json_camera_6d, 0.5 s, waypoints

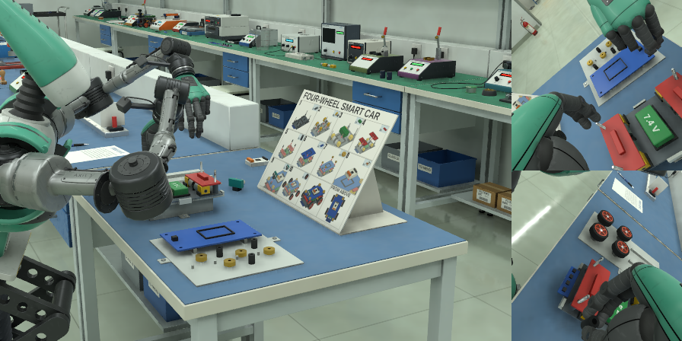R -234 -5 1659, 1 97 26, -43 -23 87, 4, tips 15 35 124, 23 56 126, 6 53 125, -10 43 56, -22 42 51. L -172 -105 1834, 1 96 26, -45 -23 86, 80, tips 15 1 124, 24 -94 125, 7 -94 125, -10 -40 66, -22 -39 60. Base. Camera 583, -1 -96 -27
{"right": {"position": [-0.234, -0.005, 1.659], "rotation": [-0.904, 0.118, -0.410, -0.427, -0.234, 0.874], "gripper": 0.004, "thumb": [0.015, 0.035, 0.124], "index": [0.023, 0.056, 0.126], "middle": [0.006, 0.053, 0.125], "ring": [-0.010, 0.043, 0.056], "little": [-0.022, 0.042, 0.051]}, "left": {"position": [-0.172, -0.105, 1.834], "rotation": [-0.893, 0.129, -0.430, -0.449, -0.230, 0.863], "gripper": 0.080, "thumb": [0.015, 0.001, 0.124], "index": [0.024, -0.094, 0.125], "middle": [0.007, -0.094, 0.125], "ring": [-0.010, -0.040, 0.066], "little": [-0.022, -0.039, 0.060]}, "base": [0.000, 0.000, 0.000]}

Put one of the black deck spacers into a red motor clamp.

{"right": {"position": [-0.295, -0.040, 1.767], "rotation": [-0.905, 0.120, -0.407, -0.425, -0.241, 0.873], "gripper": 0.000, "thumb": [0.016, 0.047, 0.120], "index": [0.022, 0.050, 0.124], "middle": [0.005, 0.047, 0.122], "ring": [-0.010, 0.043, 0.056], "little": [-0.021, 0.041, 0.052]}, "left": {"position": [-0.157, -0.121, 1.870], "rotation": [-0.890, 0.132, -0.437, -0.456, -0.232, 0.859], "gripper": 0.080, "thumb": [0.015, 0.000, 0.124], "index": [0.024, -0.094, 0.125], "middle": [0.006, -0.094, 0.125], "ring": [-0.010, -0.040, 0.065], "little": [-0.021, -0.039, 0.060]}, "base": [0.000, 0.000, 0.000]}
